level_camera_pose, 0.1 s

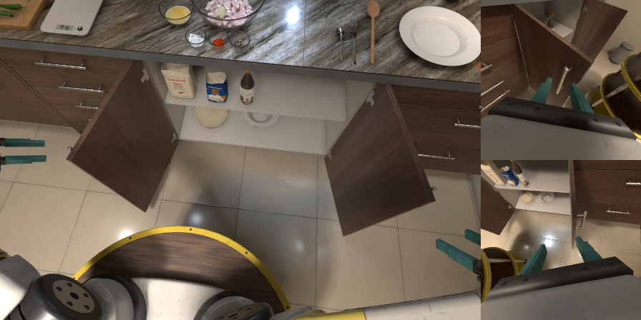R 520 687 82, -16 82 55, 96 0 28, 70. L -621 785 364, 77 58 28, 35 0 -94, 44. Camera 1586, 0 92 39, 100 0 0
R630672270484582555596500528070 L345696341577558528535500406044

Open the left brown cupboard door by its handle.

R630672270483582555596500528070 L343684341571564530539500408070
